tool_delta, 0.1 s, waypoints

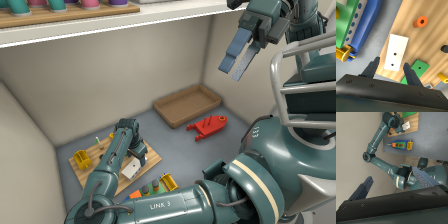R 140 167 310, -42 84 -34, 53 54 66, 110. L -129 627 374, 2 100 1, -82 1 58, 66. Base. Camera 710, 1 68 73, 100 -2 0

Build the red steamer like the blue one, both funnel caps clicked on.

R500500500500500500500 L512506512499502498500 B499500500
